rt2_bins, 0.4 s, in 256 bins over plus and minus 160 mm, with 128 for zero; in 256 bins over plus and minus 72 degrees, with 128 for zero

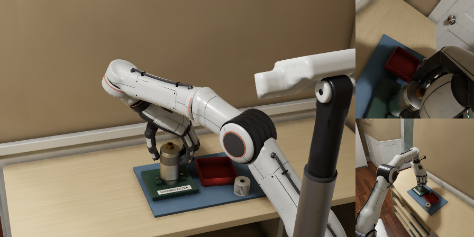R 625 262 124, -1 0 -100, -9 -100 0, 56, tips 22 28 177, 30 105 178, 6 106 179, -18 107 173, -39 112 155. Base. Camera -756 547 1095, 84 -19 -52, -20 -98 3

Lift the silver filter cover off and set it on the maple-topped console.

0 128 128 128 128 128 153 185 128 132 127 128 125 127 128 124 127 128 121 128 128 123 128 128 128 128
